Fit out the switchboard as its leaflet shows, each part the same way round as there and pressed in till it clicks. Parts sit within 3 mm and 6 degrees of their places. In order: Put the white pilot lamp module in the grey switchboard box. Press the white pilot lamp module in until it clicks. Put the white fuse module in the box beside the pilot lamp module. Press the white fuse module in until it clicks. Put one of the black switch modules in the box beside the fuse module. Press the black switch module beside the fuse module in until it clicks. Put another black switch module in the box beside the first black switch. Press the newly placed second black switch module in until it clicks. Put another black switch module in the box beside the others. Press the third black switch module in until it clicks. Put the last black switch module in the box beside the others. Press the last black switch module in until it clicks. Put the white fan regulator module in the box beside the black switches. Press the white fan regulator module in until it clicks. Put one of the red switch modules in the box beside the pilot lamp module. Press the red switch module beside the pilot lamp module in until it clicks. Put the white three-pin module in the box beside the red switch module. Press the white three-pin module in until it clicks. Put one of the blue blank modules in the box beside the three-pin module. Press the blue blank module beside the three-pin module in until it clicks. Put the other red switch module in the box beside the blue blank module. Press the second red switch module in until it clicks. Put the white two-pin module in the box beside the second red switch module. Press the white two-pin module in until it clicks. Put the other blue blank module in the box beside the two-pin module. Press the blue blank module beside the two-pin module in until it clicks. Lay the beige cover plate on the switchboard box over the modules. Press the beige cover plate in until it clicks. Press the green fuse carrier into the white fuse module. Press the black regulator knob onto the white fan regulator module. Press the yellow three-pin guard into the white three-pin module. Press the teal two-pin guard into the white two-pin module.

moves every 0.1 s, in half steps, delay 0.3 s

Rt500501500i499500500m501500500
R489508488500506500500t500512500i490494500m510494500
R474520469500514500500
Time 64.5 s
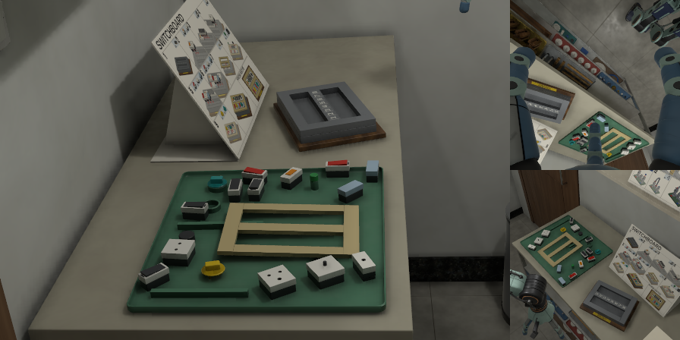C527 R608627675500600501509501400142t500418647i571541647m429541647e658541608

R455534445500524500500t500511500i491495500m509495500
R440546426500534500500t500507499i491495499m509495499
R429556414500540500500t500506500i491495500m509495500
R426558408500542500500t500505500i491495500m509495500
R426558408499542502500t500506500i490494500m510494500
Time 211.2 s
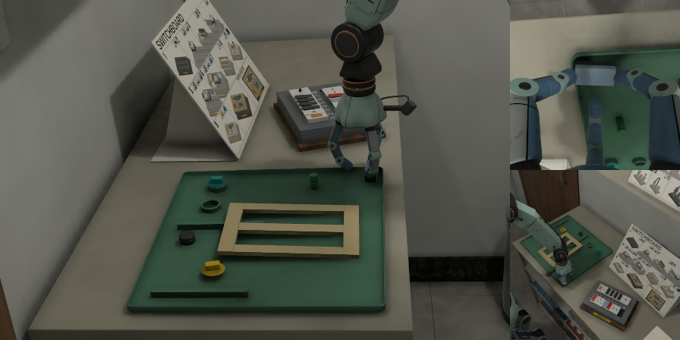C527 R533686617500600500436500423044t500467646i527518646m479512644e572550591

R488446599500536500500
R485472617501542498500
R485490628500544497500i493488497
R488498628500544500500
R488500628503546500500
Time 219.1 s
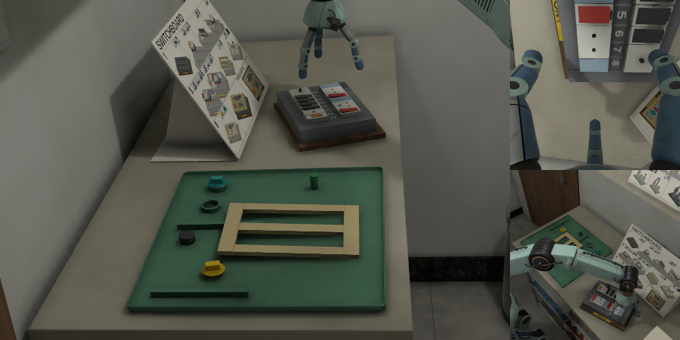C527 R524667712500600502405499532141t500422648i568539648m432539648e569586638

R489500440500504500500t500506500i495497500m505497500
R483498408500504500500t500513500i489494500m510494500
R479498385500506500500
R477498375499508502500t500509499i490495499m508495499
R478498374499508502500t500506499i490494499m508495499
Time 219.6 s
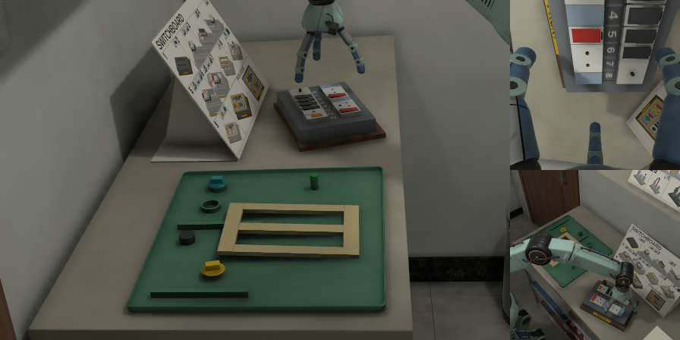C527 R523667703499600502406499533142t500421647i568539647m432539647e568580634

R478500374499508502500t500505500i490494500m509495500
R478500374497508500500t500506500i489493500m510494500
R476500373497506500500t500507500i488493500m510494500
R475498371499506502500t500508500i489494500m510494500
R478498374499508502500t500508500i489494498m510494500
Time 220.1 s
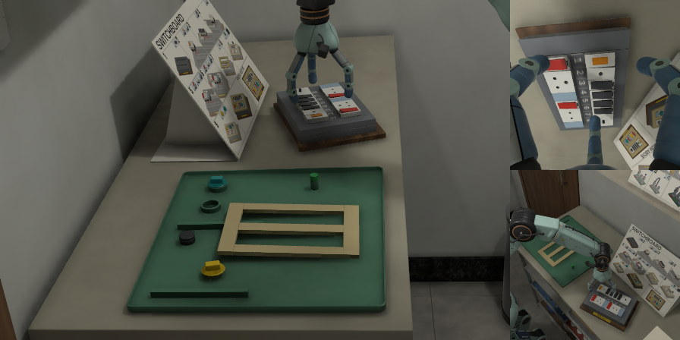C527 R516667669498600502408497540109t500435647i552530646m446531647e568562614

R476500373497508500500t500508500i489494493m510494497
R475500371497506500500t500508500i490494490m510494493
R476500373497506500500t500509500i493496491m510494489
R477500375497508500500t500510497m507496491
R475500371499508502500t500512493i497498495m504498494
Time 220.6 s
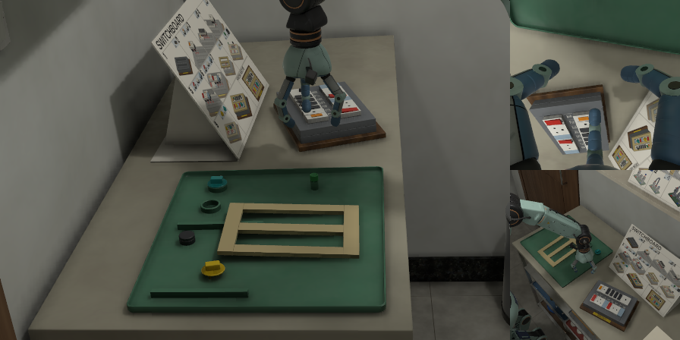C527 R509667633497600502411497546076t500446647i535520642m462522645e570553596

R475500371499508502500t500512490m503499496
R476502373496506502500t500511489i500499500m501500499
R477510375496506502500t500507497i496498498m504498497
R475520380499508502500t500498502i500500499m501499499
R477544389499506502500t500500499i500500499
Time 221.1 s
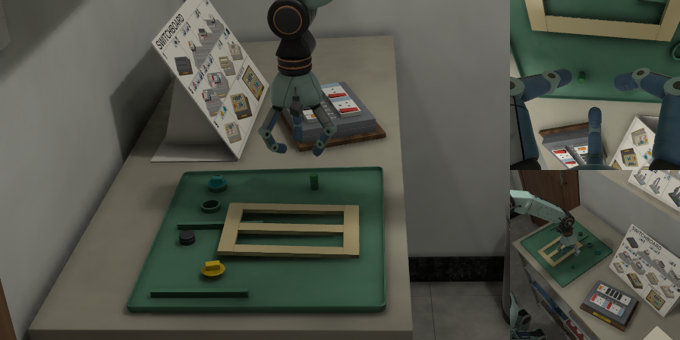C527 R502667598496600502415496553052t500464639i528516633m471517634e570549582

R483564413497504500500t500501498i499500500m501499499
R489566445t500504498i496498499m504498498
R494554479499502502500t500501497i501500500m499501500
R498532496
hold
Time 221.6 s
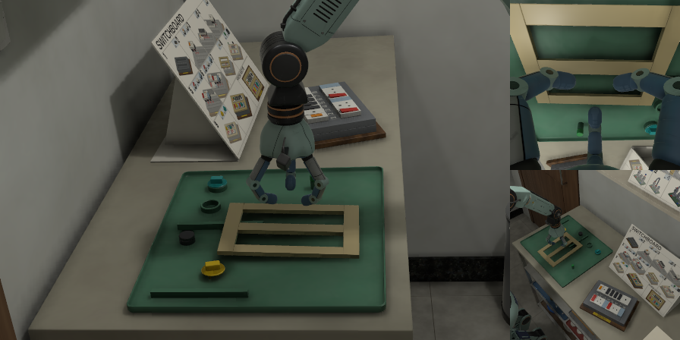C527 R497678569496600501418496557047t500467635i527515632m473515632e563553572

hold
hold
R499510502499500502500
R499522502
R499528502500500503500
R500528500
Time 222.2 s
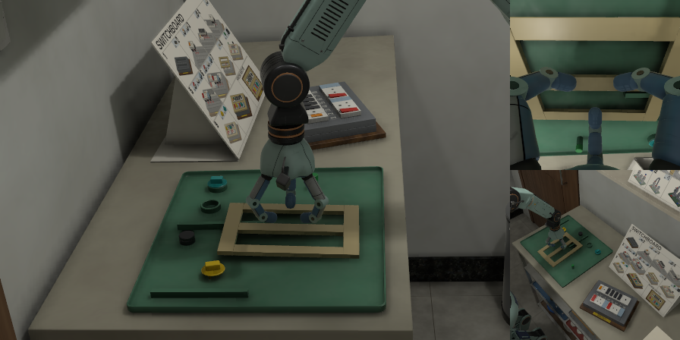C527 R497683567495600501418495558048t500468632i528516632m472516632e558557571

R500524500
R500520500
R500514500
R500508500
hold
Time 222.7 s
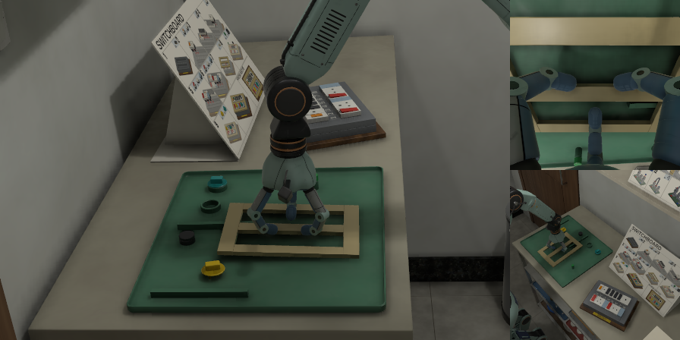C527 R496690568494600501419494558048t500468632i528516632m472516632e555560571

hold
Rt500505500i495497500m505497500
Rt500511500i489494500m510494500
Rm510494500
Rt500506500i491496500m506496500
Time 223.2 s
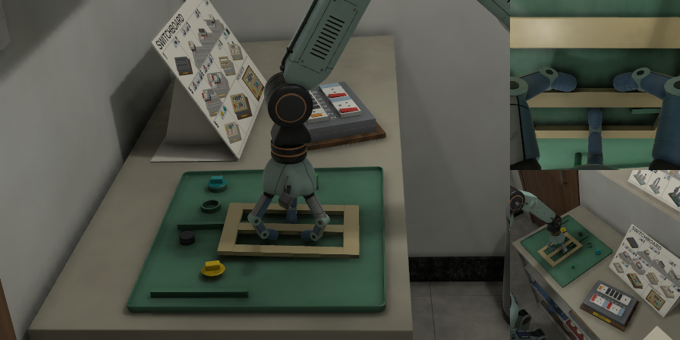C527 R496692568493600501419494558048t500468632i528516632m472516632e554561570

Rt500504500i501501500m499500499
hold
Rm500500499
Rt500504499
Rt500501498i496498498m504497498
Rt500502498i494497497m506496497
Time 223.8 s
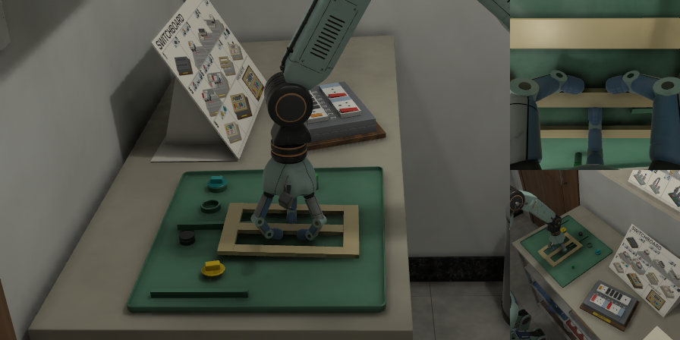C527 R496692568493600501419494558032t500478633i521511633m477514633e554561570

hold
R500494500
R500486500t500501499i498500500m503497498
R500482500
R500478500
R498474499
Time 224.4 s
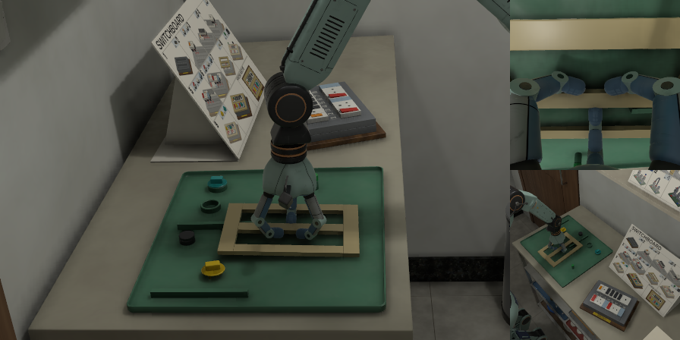C527 R496692568493600501419494558030t500479632i519510631m478513633e554561571

R498470499t500502499m504497498
R500464500i497499499m505497498
R500464500t500503499
R500476500i497499498m505496497
hold
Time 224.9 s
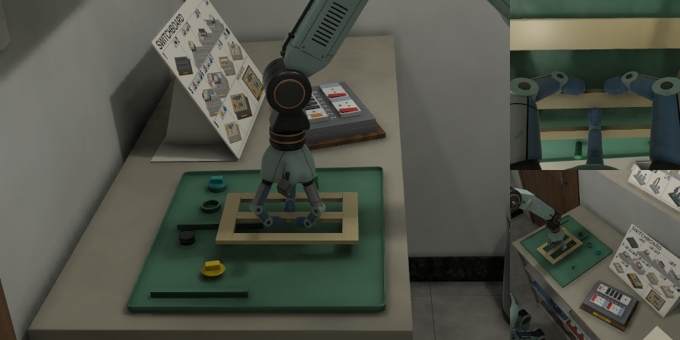C527 R496685567493600501419494558030t500478632i519510632m478513633e558557571

hold
hold
R504480517500492500500
R507462538500482500500
R515464574503468500500
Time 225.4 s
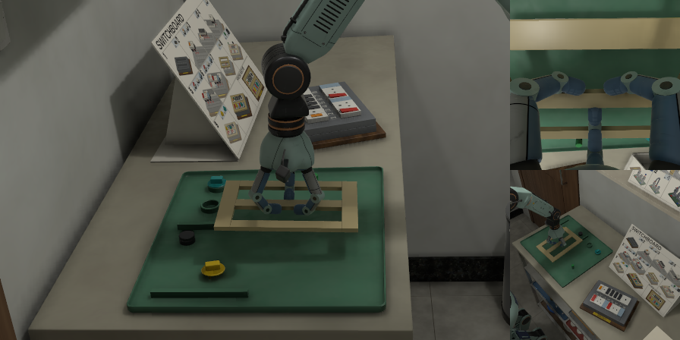C527 R496680567493600501419494558029t500479632i518509631m478513633e561555571

R522480605505454497500
R525490623505446497500
R525496629507444498500
R527498630507444498500
R528500629508444497500
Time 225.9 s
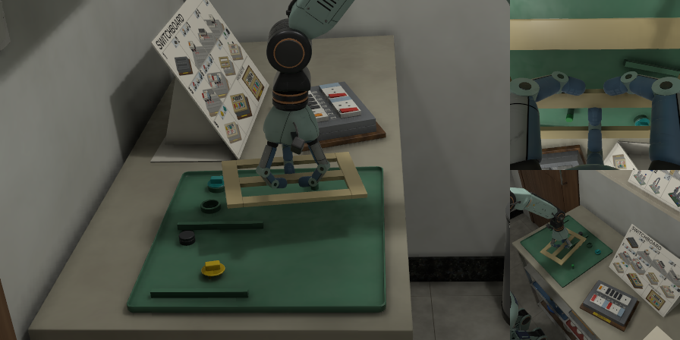C527 R499673583494600501407494537029t500479632i518509631m478513633e566551576

R528500629507444495500
R527500630507442495500
R525502632507442495500
R527502630507444495500
R528500629507444495500
